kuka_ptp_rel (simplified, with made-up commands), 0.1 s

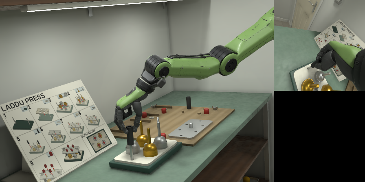R joints 52 33 43 -66 30, 649 -557 141, 1 -4 -100, 62 -78 4, 13, tips 14 33 125, 24 60 125, 6 61 125, -10 43 56. Torso joints 779. Base. Camera 1635 146 521, -81 -54 -21, -54 84 -10

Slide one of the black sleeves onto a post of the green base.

PTP_REL {A1 -0.31, A2 -0.29, A3 -1.93, A4 2.35, A5 0.00}
GRIP(0.0)
